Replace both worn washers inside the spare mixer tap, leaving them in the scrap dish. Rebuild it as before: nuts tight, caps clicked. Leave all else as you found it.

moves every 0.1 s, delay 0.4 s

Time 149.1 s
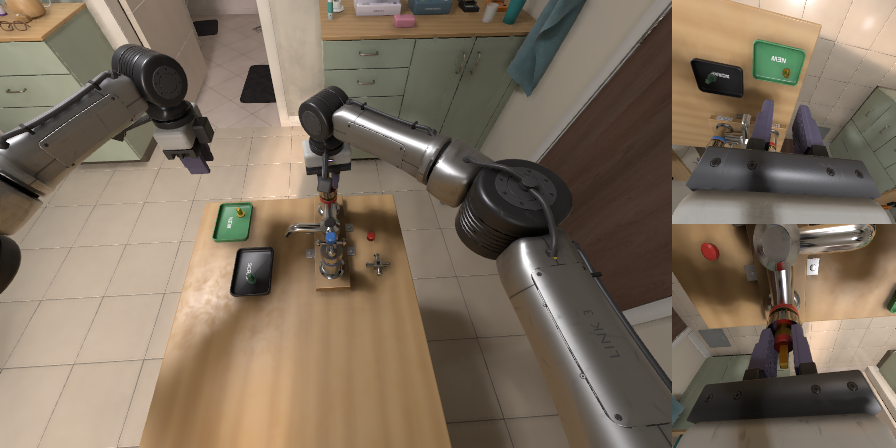C557 R493613356500600500401500484021e552564299 L428595352500600500493500600026e393557278

R501480500e501486499 L502500500
R505474496 L515501501
R512476489 L531502503
R525485477 L549504504
R536494466 L561505504
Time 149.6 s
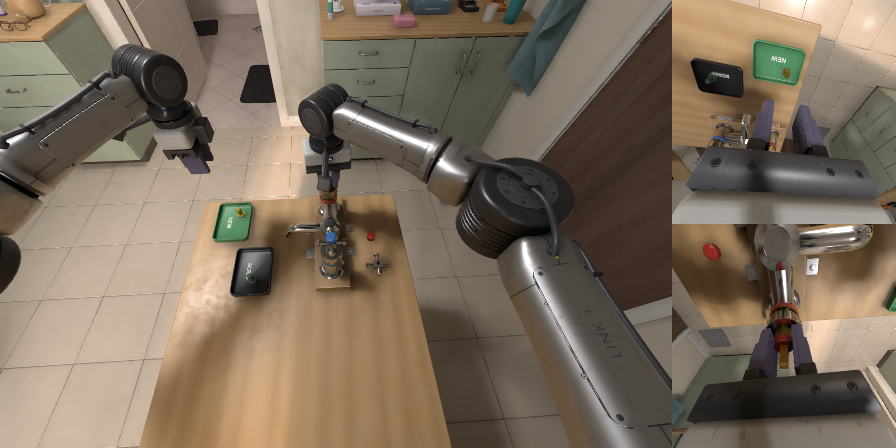C557 R493610356500600500401500484021e552561299 L428595352500600500493500600026e393558278

R542499459e564494492 L568506504
R543499457e561493488 L570506504
R540499460e556496485 L570506505
R536500464e547499485 L569506505
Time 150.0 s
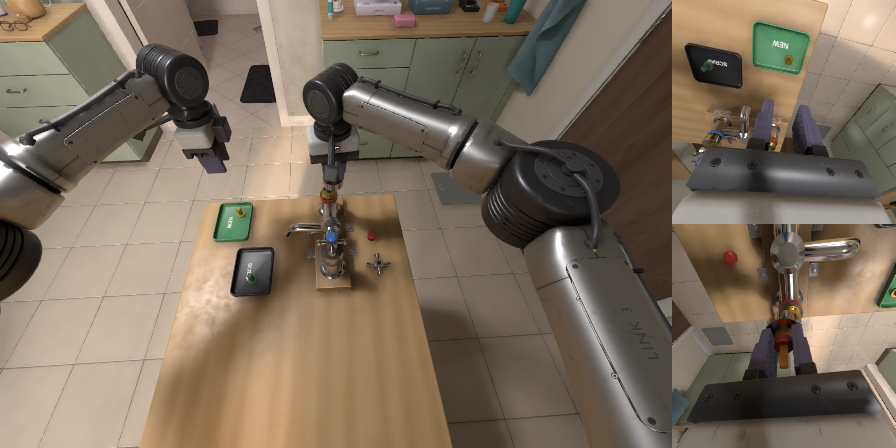C557 R500602349500600501401500484021e568556298 L442595353500600500493500600026e403558284

R529500472e535499487 L566510504
R520500480e524499490 L559515504
R510500489e513499494 L541520503
L523521502
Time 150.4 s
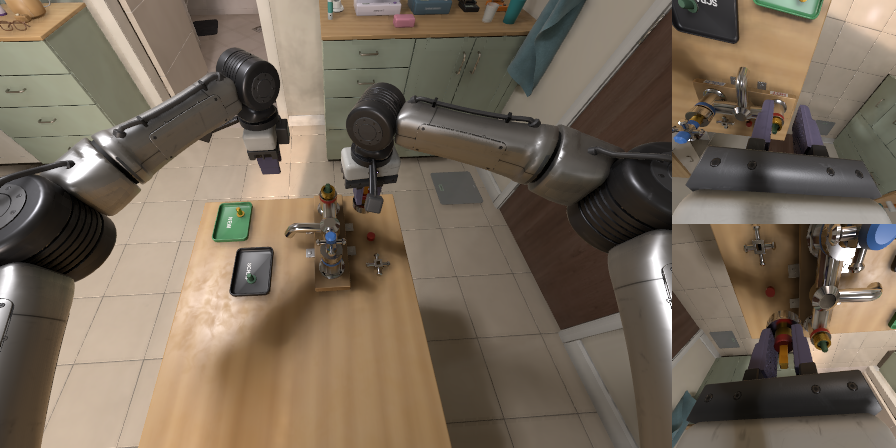C557 R516602333500600501401500484021e591554293 L471598355500600500493500600026e424559290

L507514501500500500500
R499499501 L501506500
L500500501
hold
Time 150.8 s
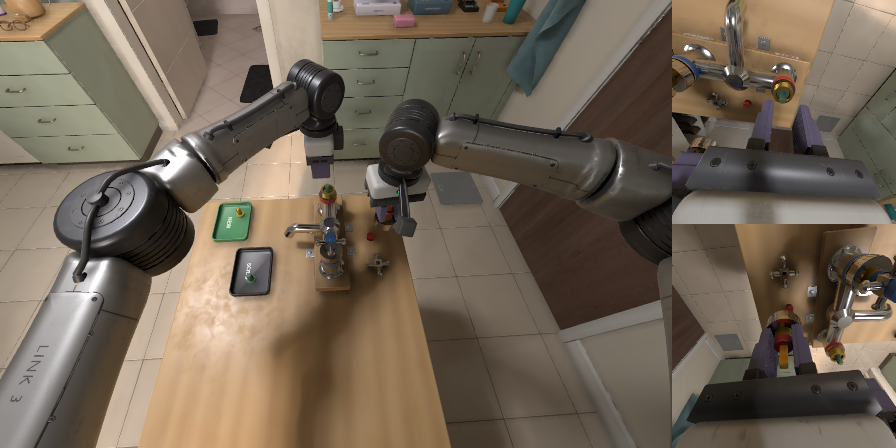C557 R524602326500600500401500484021e597554290 L492604356500600500493500600026e441563292

hold
hold
L500502500
L500512500
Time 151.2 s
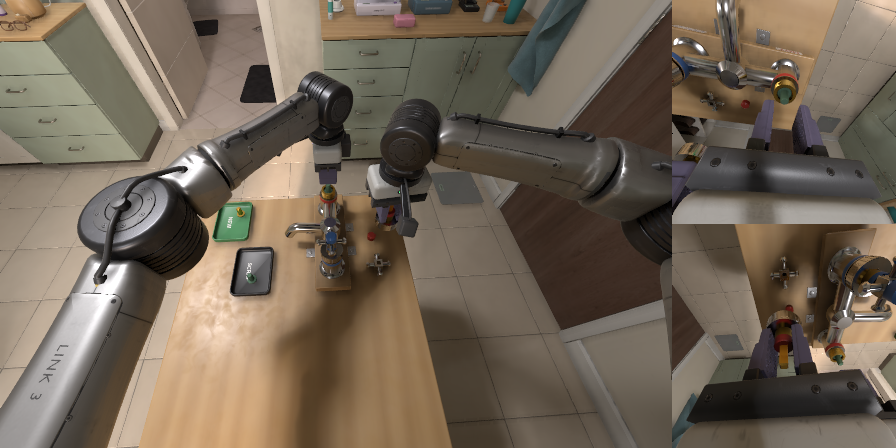C557 R524602326500600500401500484021e597554290 L493607356500600500493500600026e442564292

L500523500
L499526500
L499522500
L500512501
L500505500
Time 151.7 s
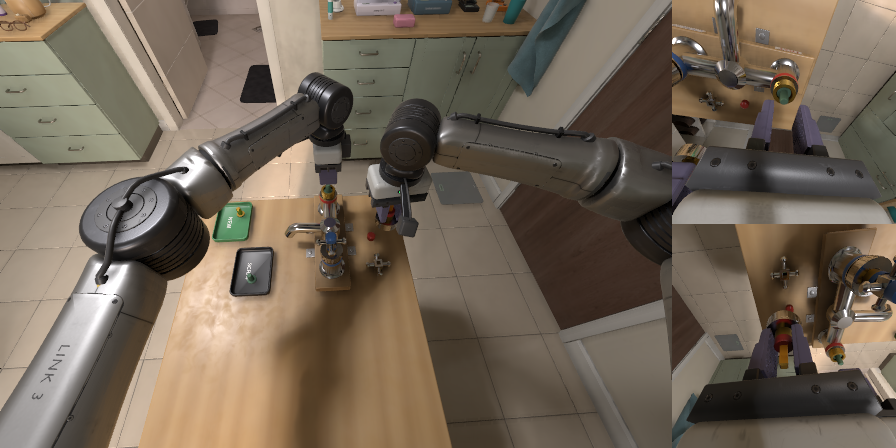C557 R524602326500600500401500484021e597554290 L493610356500600500493500600026e442566292

hold
L500500500500500500474
hold
hold
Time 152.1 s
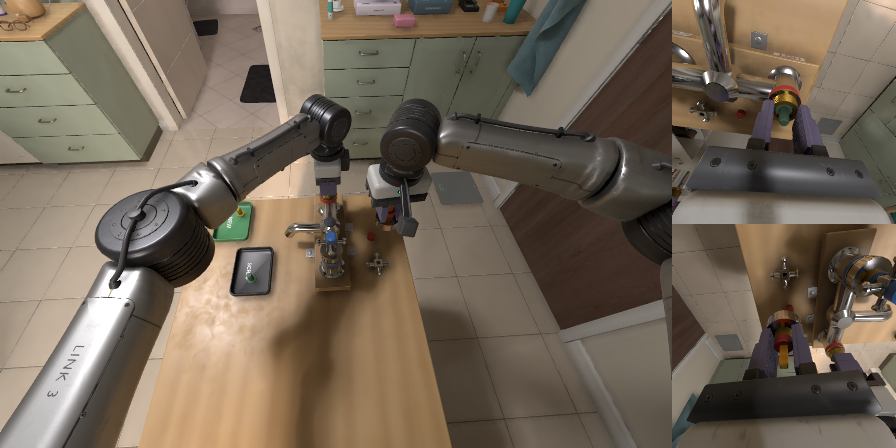C557 R524602326500600500401500484021e597554290 L493618356500600500493500600026e442570292

hold
hold
hold
hold
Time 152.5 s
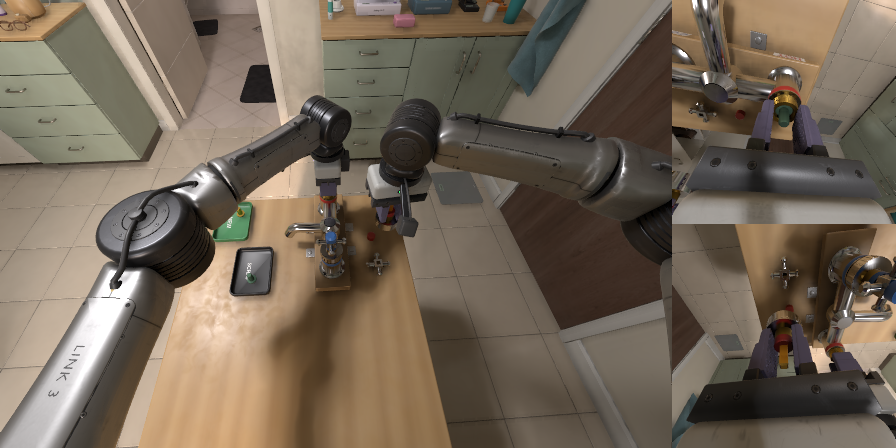C557 R524602326500600500401500484021e597554290 L493618356500600500493500600025e442570292

hold
L500490500
L499480499e496487500
L494474496e487484499
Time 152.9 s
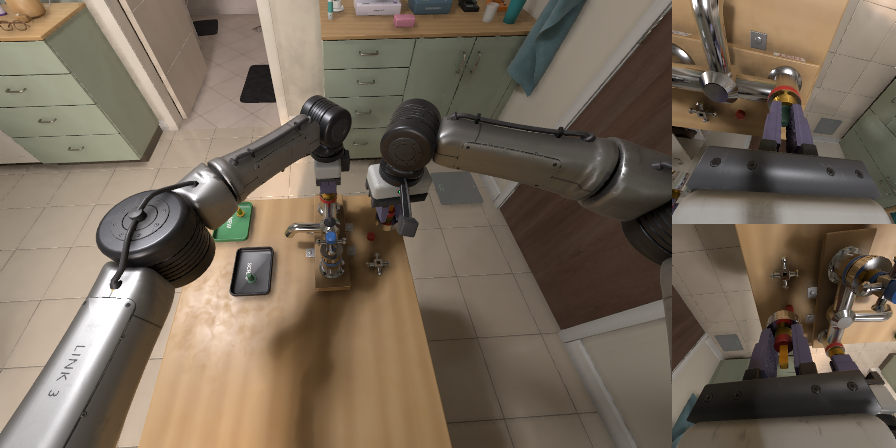C557 R524602326500600500401500484021e597554290 L493618356500600500493500600010e442570292

L486477489e474486499
L472484478e452492496
L459493467e436496492
L451499461e428499485
L450501458e432500481
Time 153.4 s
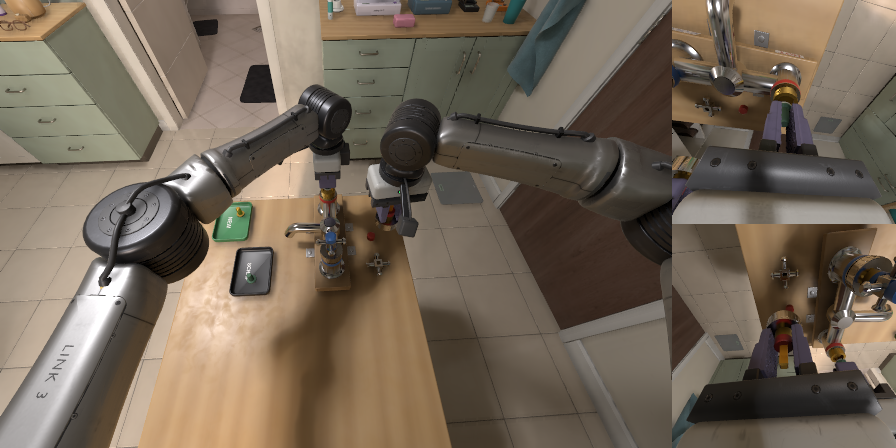C557 R524602326500600500401500484021e597554290 L491610355500600500493500600010e437564292

L450500458
L450502458
L451509459
L455519462
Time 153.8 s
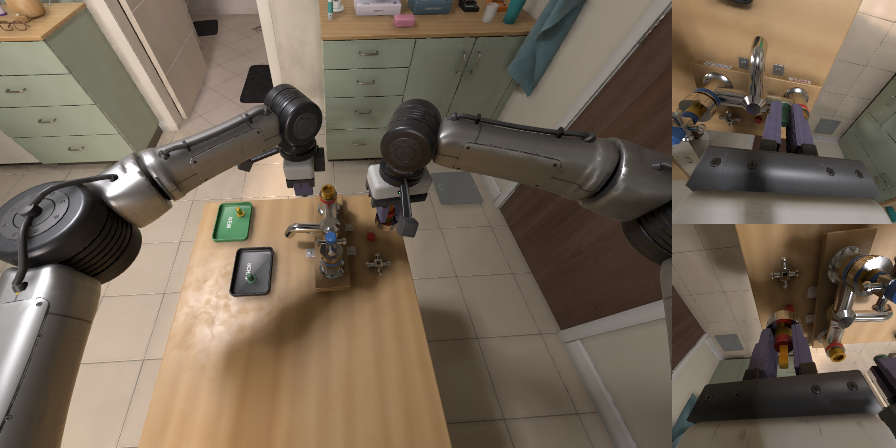C557 R524602326500600500401500484021e597554290 L475607341500600501493499600010e410563287

L467535473
L481547484e481520485
L493546494e492518493
L498534498
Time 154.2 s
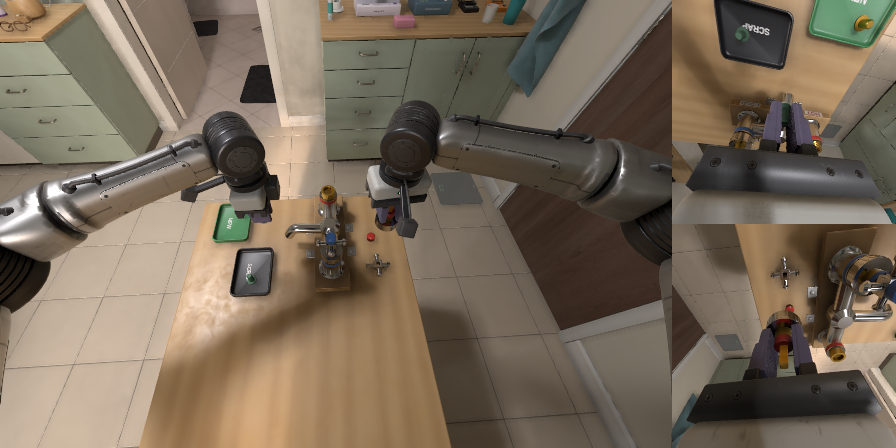C557 R524602326500600500401500484021e597554290 L455609325500600501493499600010e387567275

L499518500
L500506501
hold
hold
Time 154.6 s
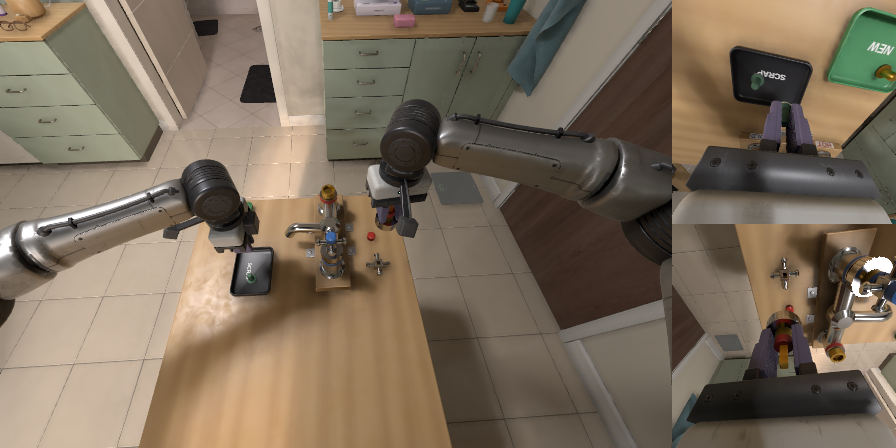C557 R524601326500600500401500484021e597554290 L448626319500600500493500600010e382573271

hold
hold
hold
hold
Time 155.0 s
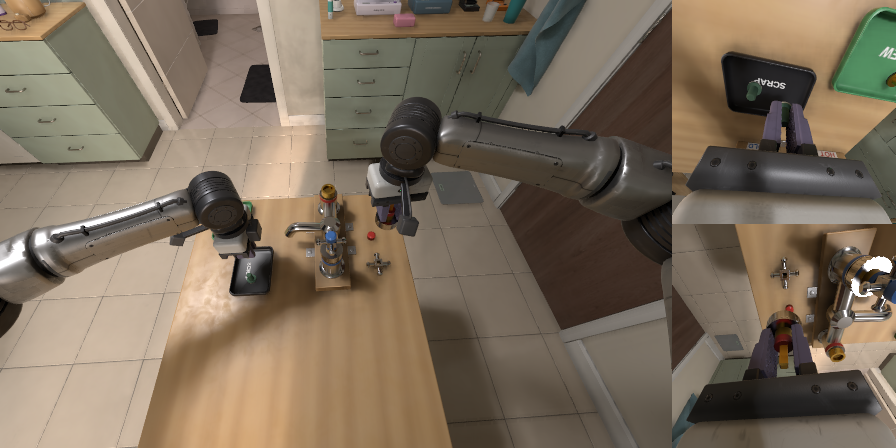C557 R524601326500600500401500484021e597554290 L448629319500600500493500600010e382574271

L501500500
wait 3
L500510500
L500520500
L500524500
L500520500
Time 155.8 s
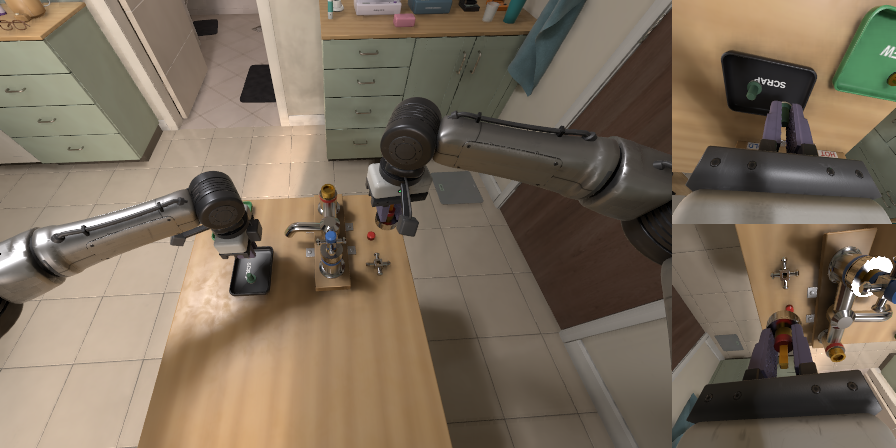C557 R524601326500600500401500484021e597554290 L448629319500600500493500600010e382574271

L500513500
L499506501500500500516
hold
L500500500
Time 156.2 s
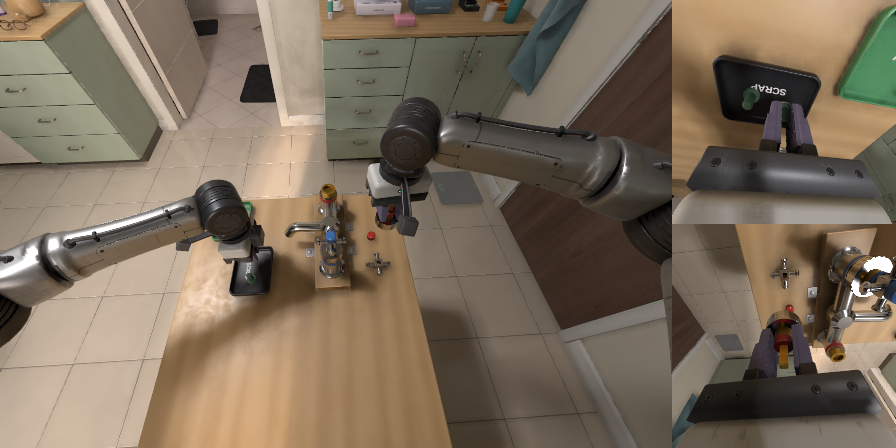C557 R524601326500600500401500484021e597554290 L448636319500600500493500600010e383578271

hold
hold
hold
hold
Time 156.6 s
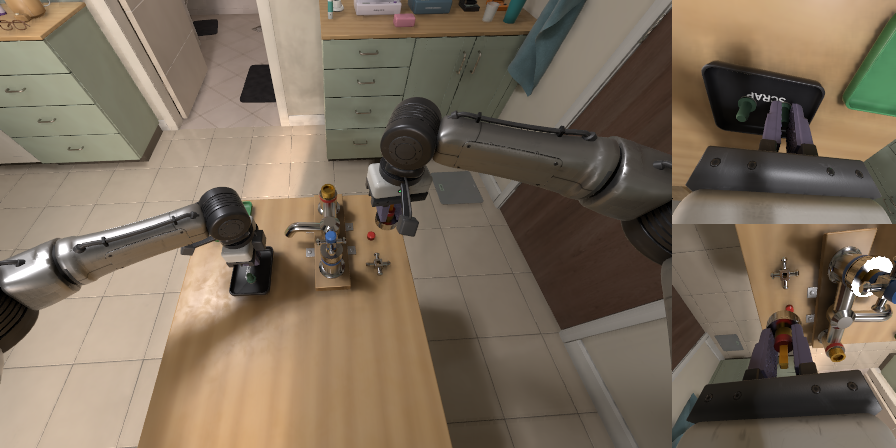C557 R524601326500600500401500484021e597554290 L448639319500600500493500600016e383579271

hold
L500488500
L499476503
L492474519
L484482537e507487507
L479491551
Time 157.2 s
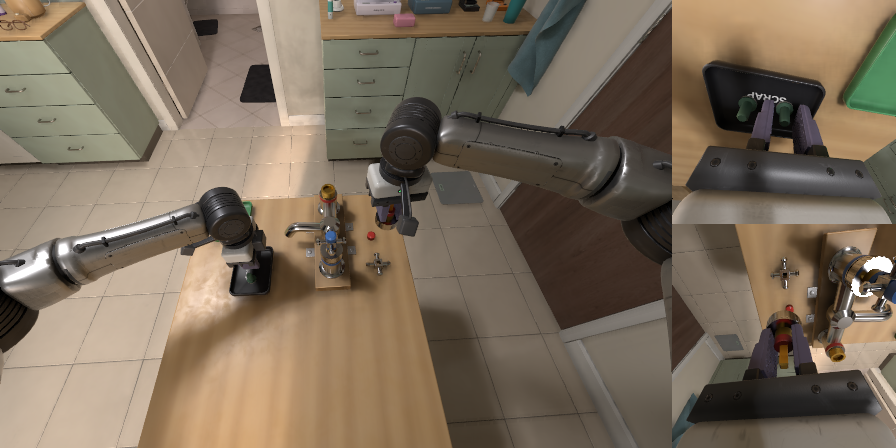C557 R524601326500600500401500484021e597554290 L448638319500600500493500600026e383578271

L477498556
L478502554
L480502548501500500500
L484501538
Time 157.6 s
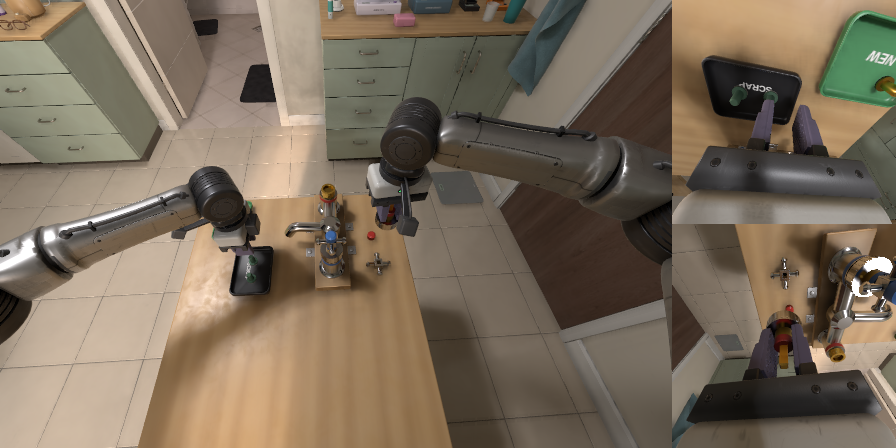C557 R524601326500600500401500484021e597553290 L444629328500600500493500600026e386574274

L489501527
L494501515
hold
hold
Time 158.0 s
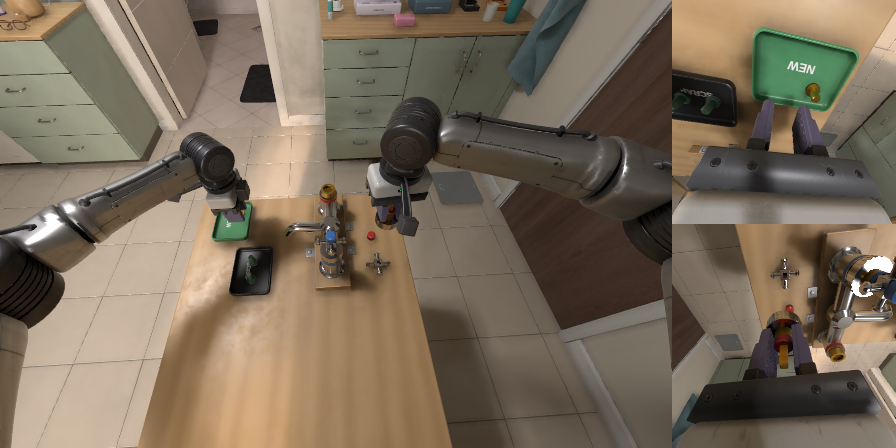C557 R524601326500600500401500484021e597553290 L435629349500600499493501600026e395575280

hold
L500510500
L500519501e503507500
L501523500e505508502
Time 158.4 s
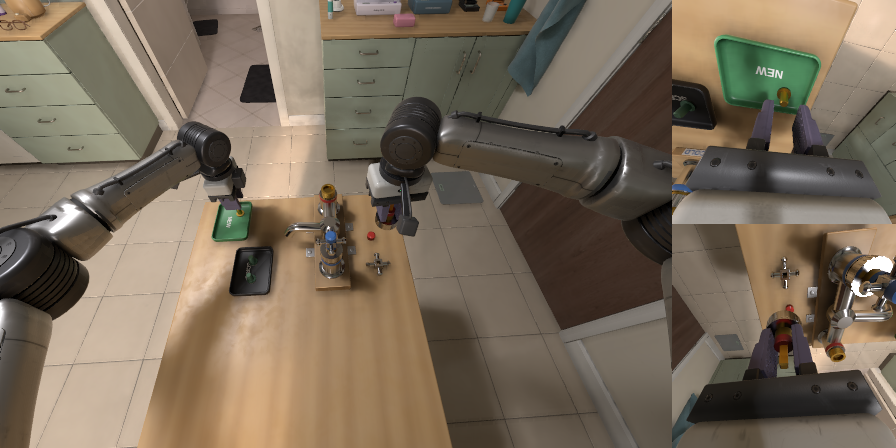C557 R524601326500600500401500484021e597553290 L433630355500600500493500600026e398575281

L501518500
L500511500
hold
hold
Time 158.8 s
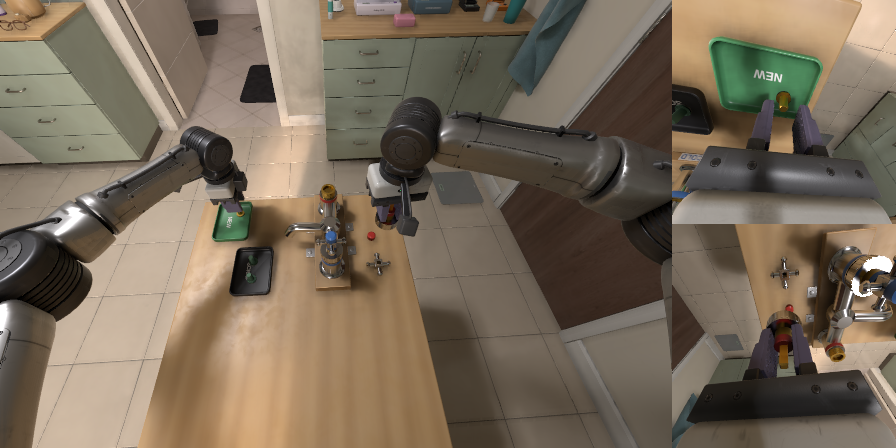C557 R524602326500600500401500484021e597554290 L433635355500600500493500600026e399578281

L500500500500500500474
hold
hold
hold
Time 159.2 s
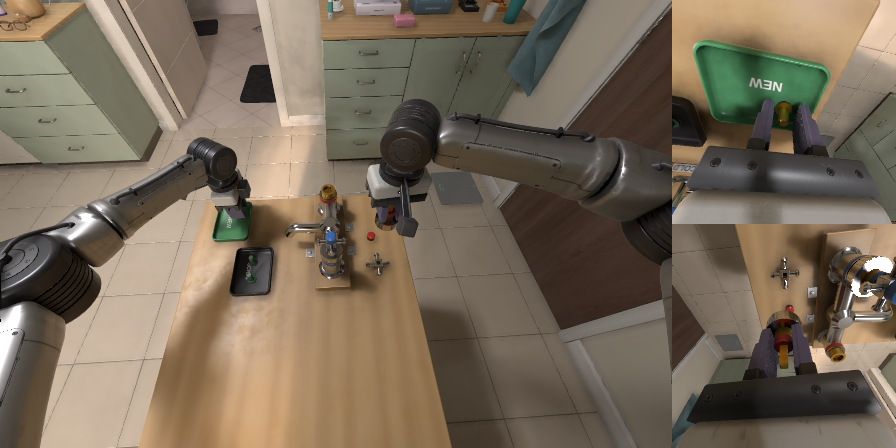C557 R524602326500600500401500484021e597554290 L433639355500600500493500600026e399579281

hold
hold
hold
hold
hold
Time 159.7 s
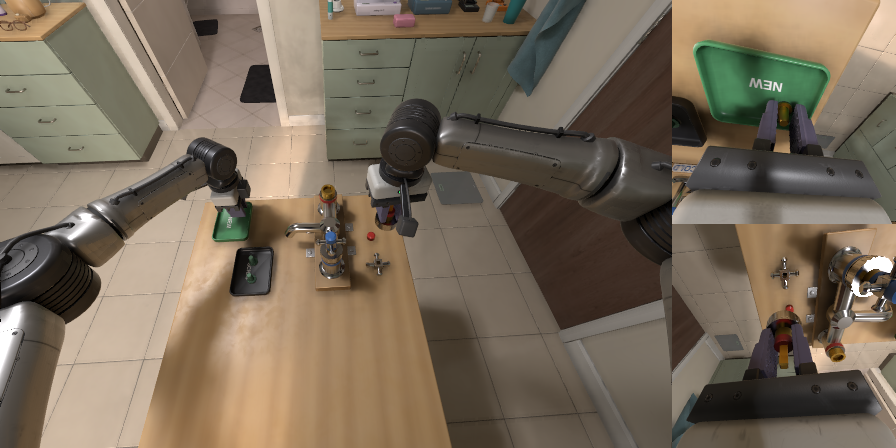C557 R524602326500600500401500484021e597554290 L433639355500600500493500600012e399579281

hold
L500488500
L500474500
L500457501
L501448501
L510442501e502470503
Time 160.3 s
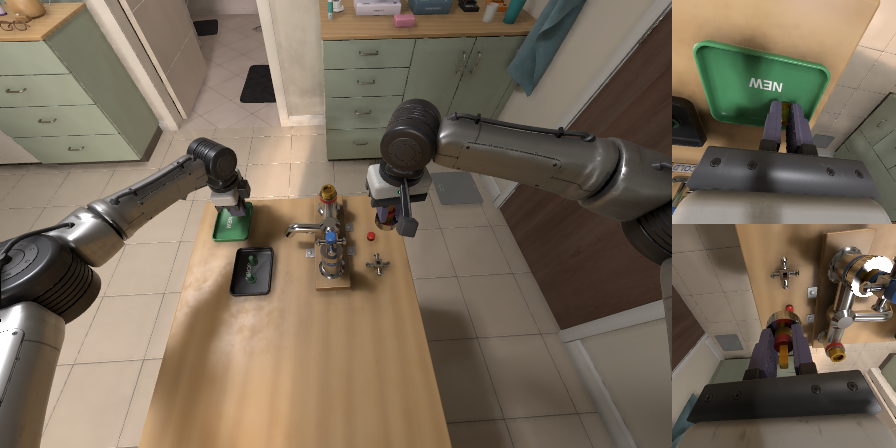C557 R524602326500600500401500484021e597554290 L433638355500600500493500600010e399579281

L522446500e510471506
L541462501e522480510
L555481501e533490515
L565495501e540497515
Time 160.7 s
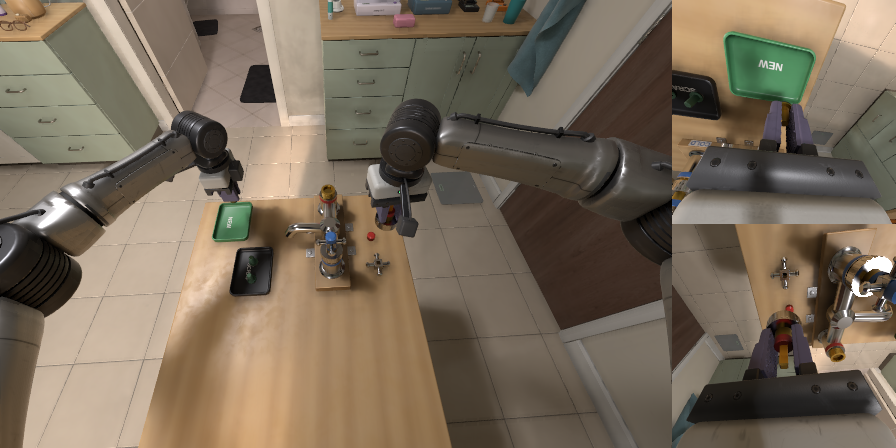C557 R524602326500600500401500484021e597554290 L434618355500600500493500600010e398569281

L566498501e544497515
L565499502
L564500502
L561502502
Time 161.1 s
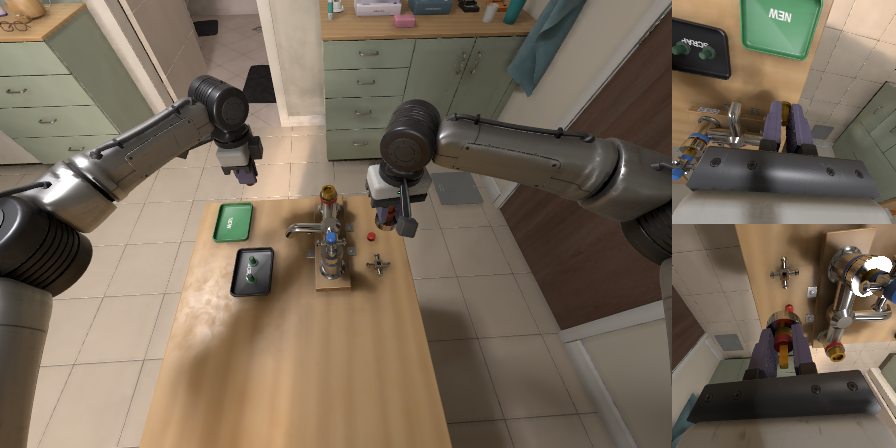C557 R524602326500600500401500484021e597554290 L454607355500600500493500600010e410563287

L554503500
L540506501
L526509501
L512507501
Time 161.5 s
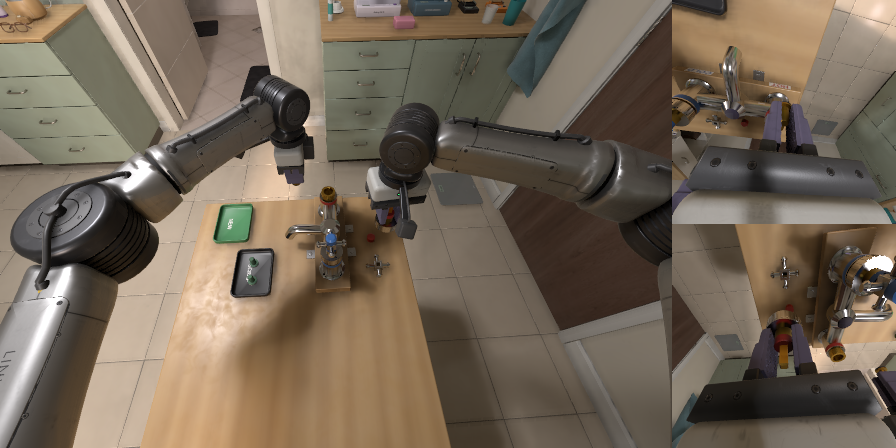C557 R524603326500600500401500484021e597554290 L481608356500600500493500600010e430565291

L504503500
hold
hold
L500500500
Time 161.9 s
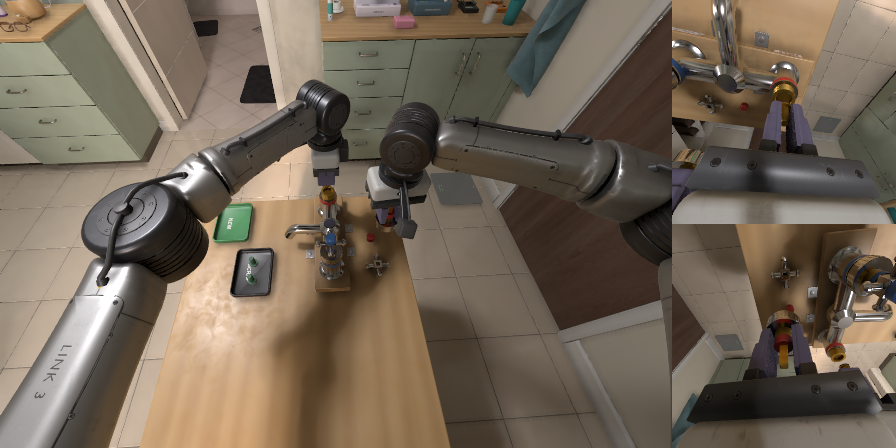C557 R524603326500600500401500484021e597554290 L493611356500600500493500600010e442567292

L500501500
L500503500
L499504501
L500505500
L500505500
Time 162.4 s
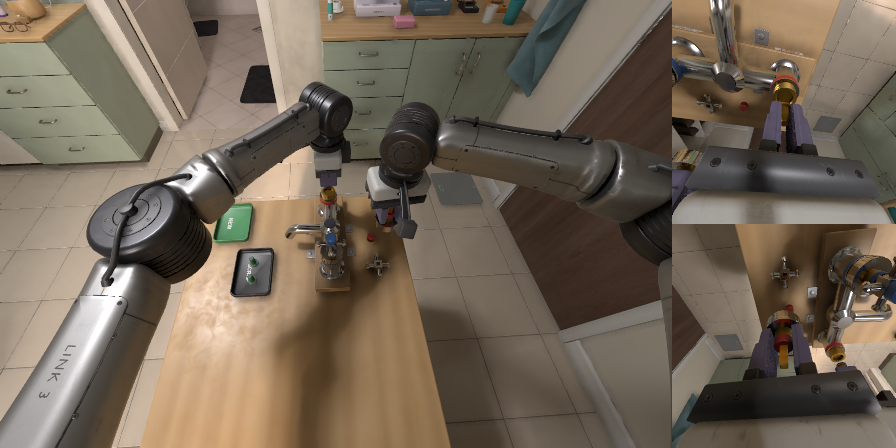C557 R524603326500600500401500484021e597554290 L493612356500600500493500600010e442567292

L500505500
L499505501
L500506500
L500506500
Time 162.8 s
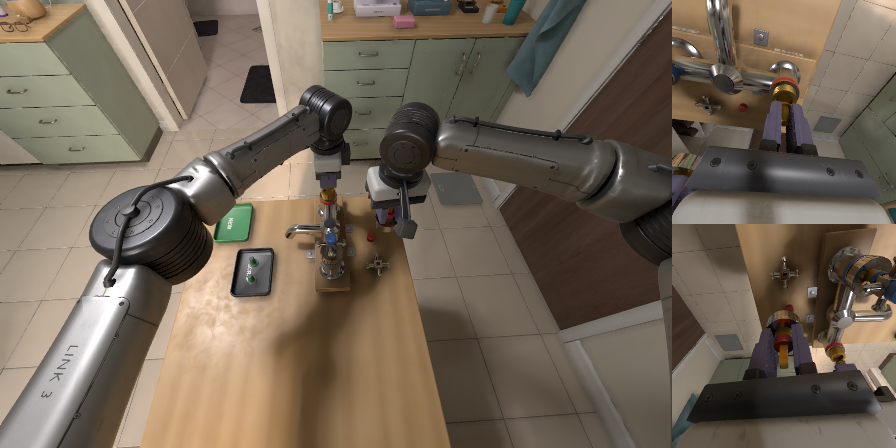C557 R524603326500600500401500484021e597554290 L493613356500600500493500600010e442568292

L500505500
L500505500
L500505500
L500505500
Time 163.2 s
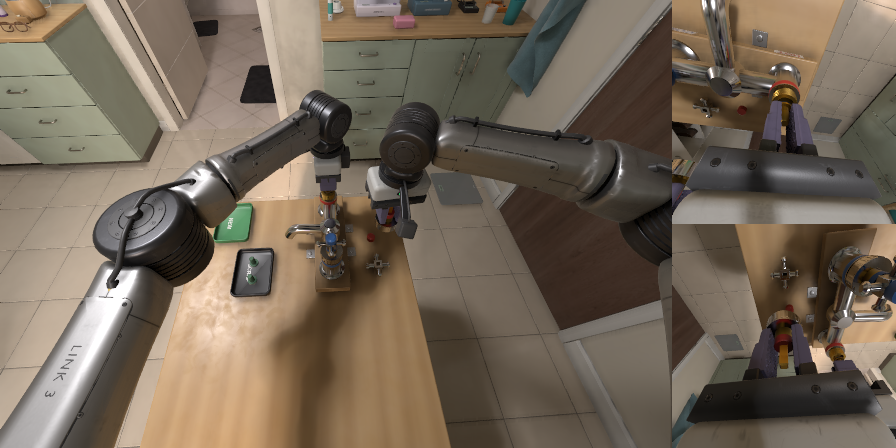C557 R524603326500600500401500484021e597554290 L493616356500600500493500600010e442569292

L500505500
hold
L500501500500500500516
L500501500
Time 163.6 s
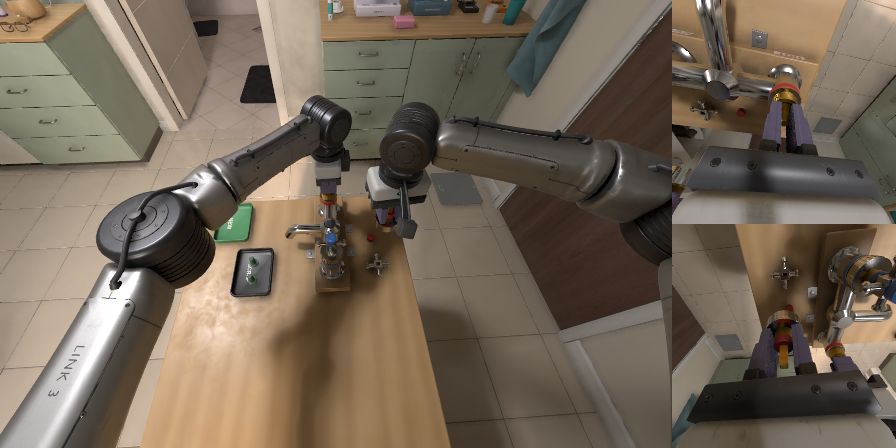C557 R524603326500600500401500484021e597554290 L493618356500600500493500600010e442571292

hold
hold
hold
hold
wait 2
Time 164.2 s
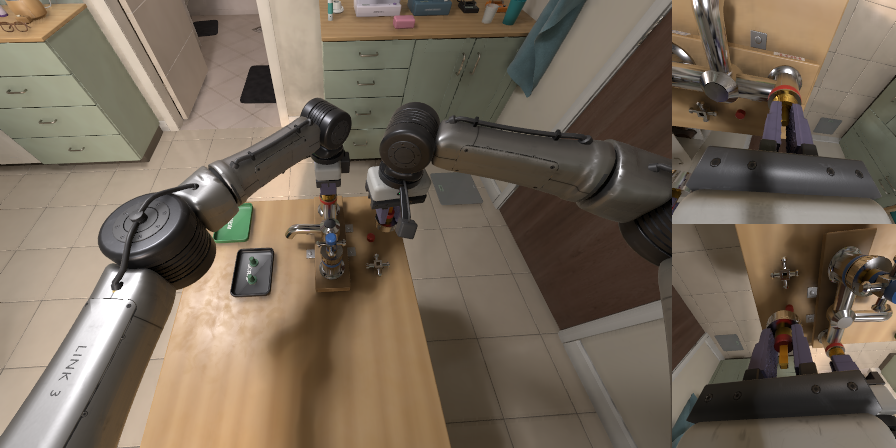C557 R524603326500600500401500484021e597554290 L493619356500600500493500600014e442571292

L500486500
R499500501 L498472500500500500540
R492500508 L487460500500500500540
R483501517 L471460499500500500540
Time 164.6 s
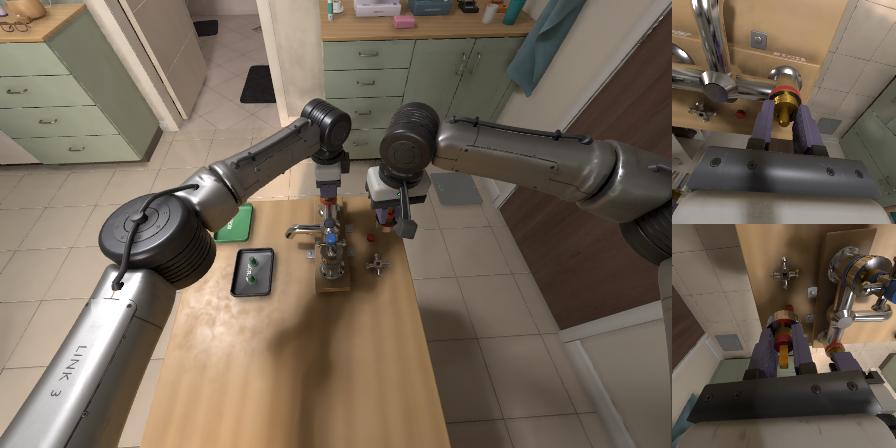C557 R524603326500600500401500484021e597554290 L493619356500600500493500600026e442571292

R472502527 L452470498500500500540e458482498
R464504534 L439483497500500500540
R460504538e448504515 L433491495499500500540
R459503540e442501513 L434491495499500500540
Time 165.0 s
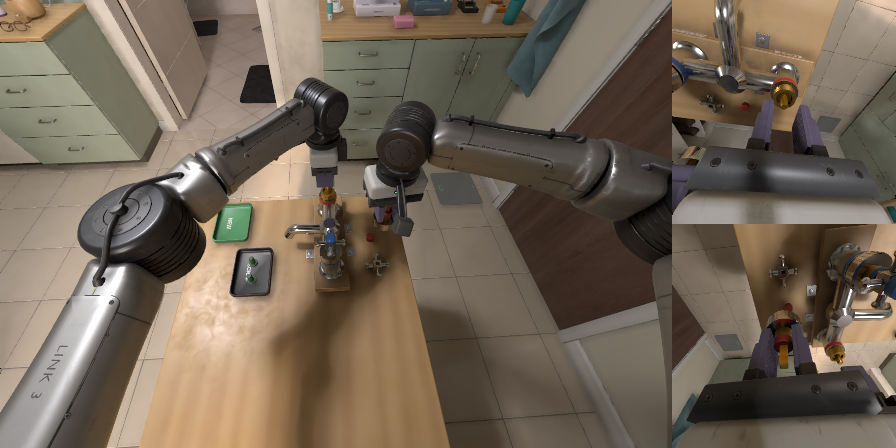C557 R521603329500600500401500484021e593555292 L488605356500600500493500600026e436564292

R461504539 L434493496500500500540
R466504535 L435493496500500500540
R473502526 L438493495500500500539
R481502518 L444493496
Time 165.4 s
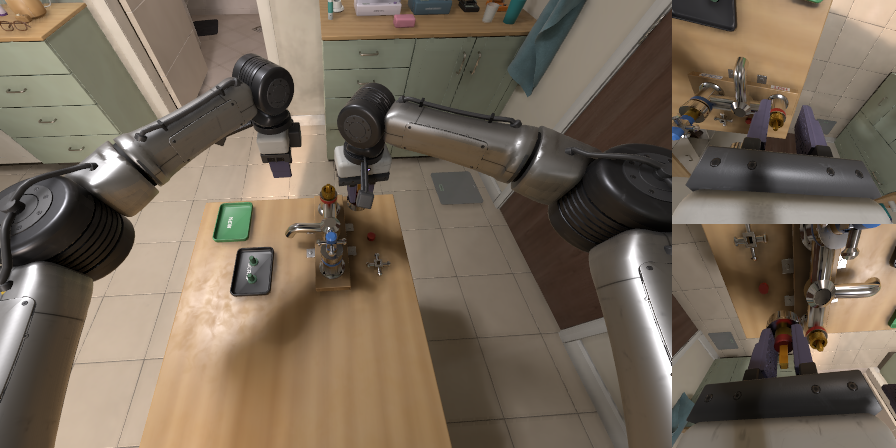C557 R505605344500600499401500484021e573557298 L462599354500600500493500600041e414561288

R491501510 L456495497
L469497498
R500499501 L484499499
hold
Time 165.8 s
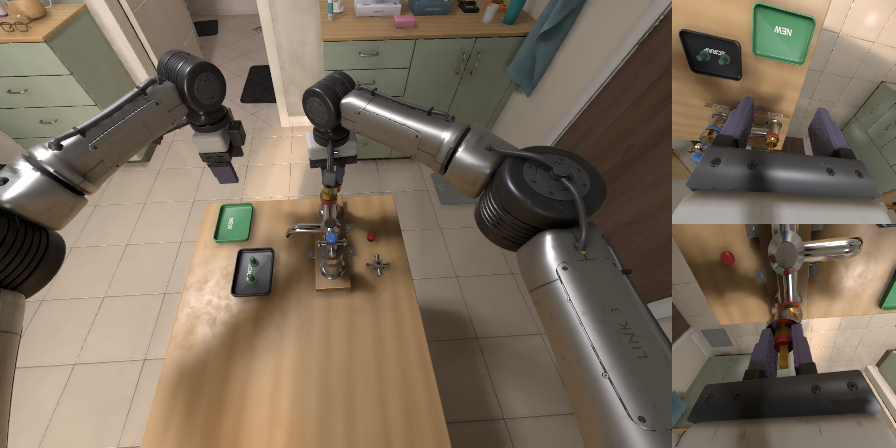C557 R494606355500600499401500484021e553559299 L436596352500600500493500600077e397561281

hold
hold
hold
R501501500
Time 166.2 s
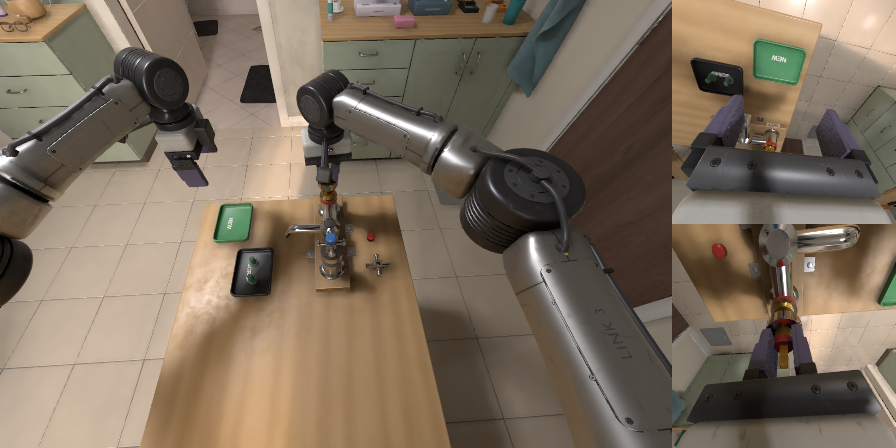C557 R493607356500600500401500484021e551560299 L428596352500600500493500600089e393561278

R501502501
R500504501
R499504500
R500505500
R500505500
R500505500
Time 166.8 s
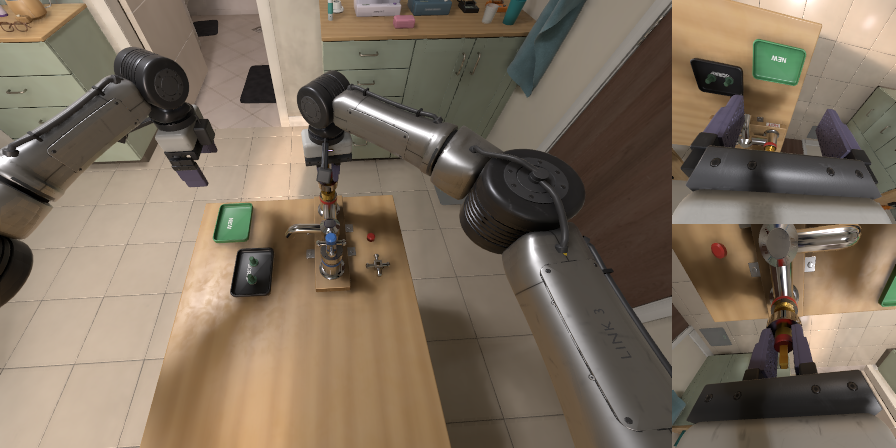C557 R493607356500600500401500484021e551560299 L428596352500600500493500600089e393561279

R500505500
R500505500
R500505500
R500504500
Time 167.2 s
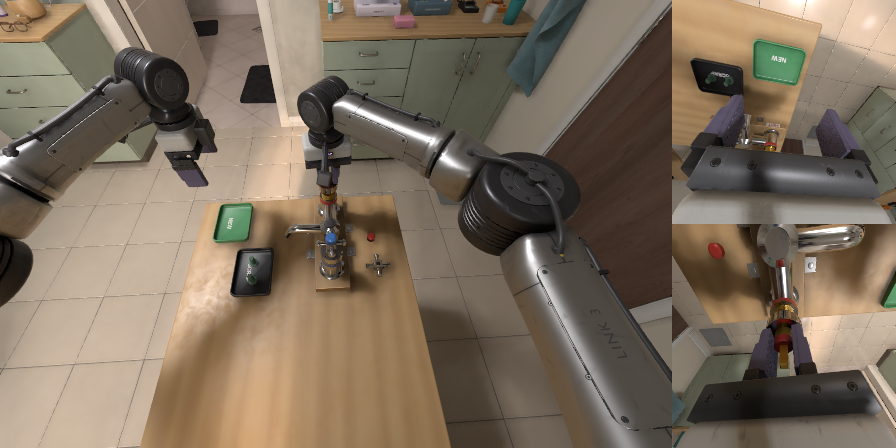C557 R493610356500600500401500484021e551561299 L428596352500600500493500600089e393561279

R500504500
R500504500
R500505500
R500505500
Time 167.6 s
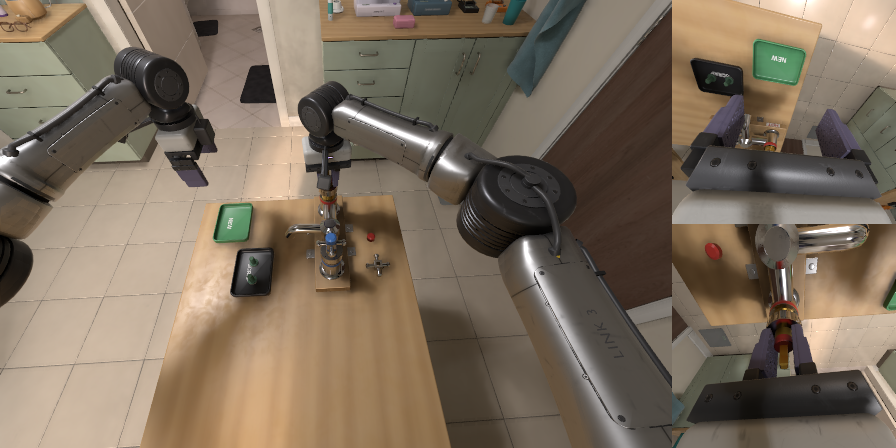C557 R493612356500600500401500484021e552563299 L428596352500600500493500600089e393561279

R500505501
R500505500
R500505500
hold
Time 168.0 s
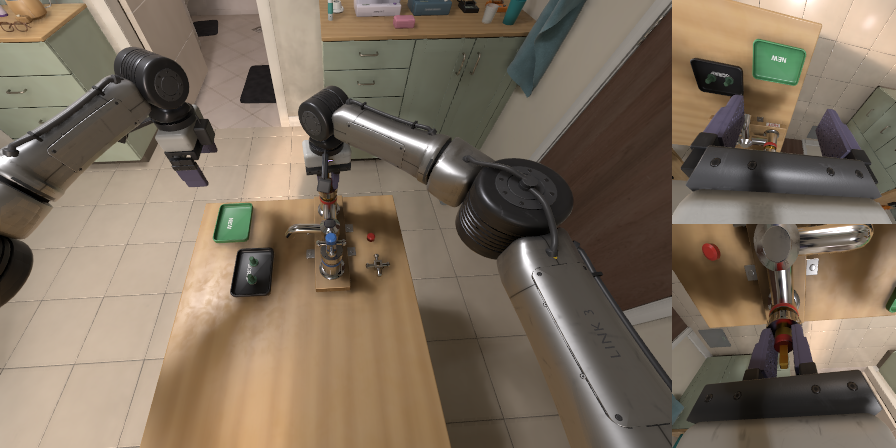C557 R493614356500600500401500484021e552564299 L428596352500600500493500600089e393561279

R500503499500500500533
R500503499
hold
hold
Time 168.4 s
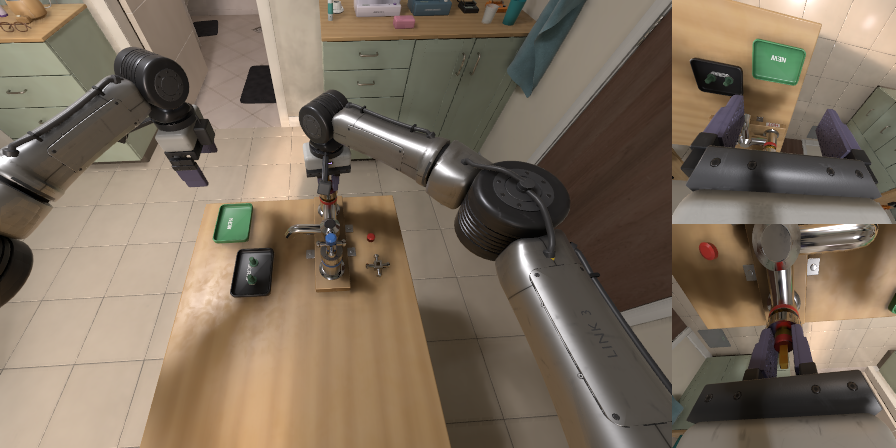C557 R493615356500600500401500484021e552565299 L428596352500600500493500600089e393561278

hold
hold
hold
hold
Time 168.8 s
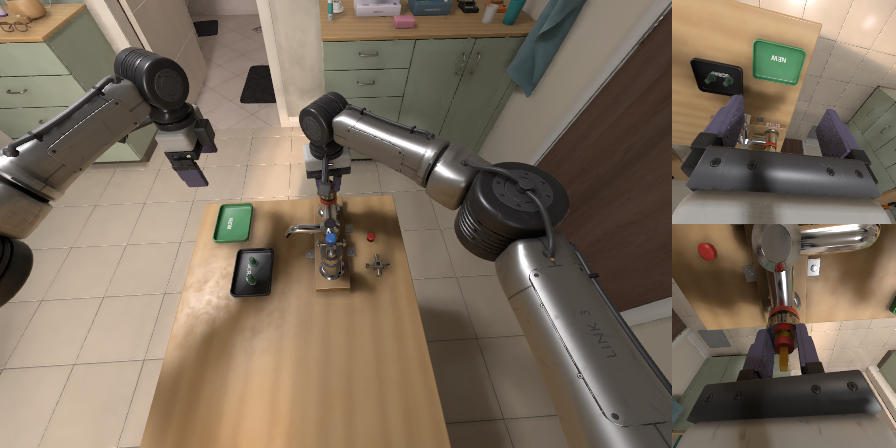C557 R493616356500600500401500484039e552565299 L428596352500600500493500600089e393561279

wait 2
R500505501
R500510501500500499460
R500510500500500499460
R500504500500500500460e500499500
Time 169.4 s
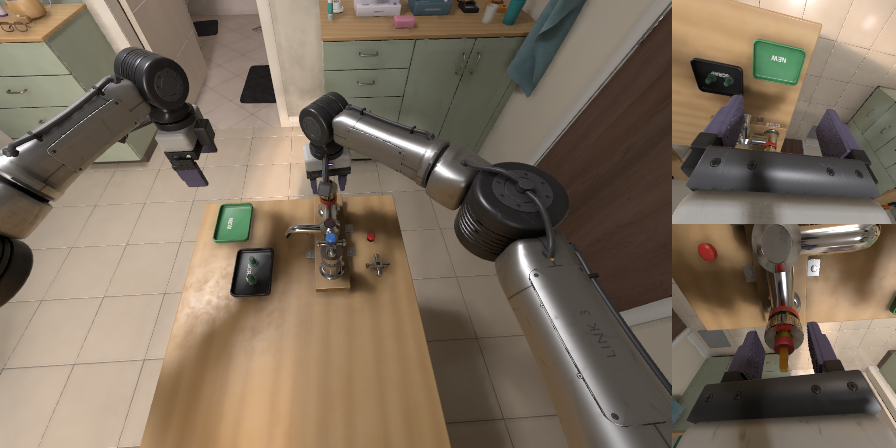C557 R493616356500600500401500484054e552565299 L428596352500600500493500600089e393561279

R500501500500500500460e500498500
R500500500500500500460e501499500
R500500500500500500490e501500500 L500500500
R500500500500500500490e501499500
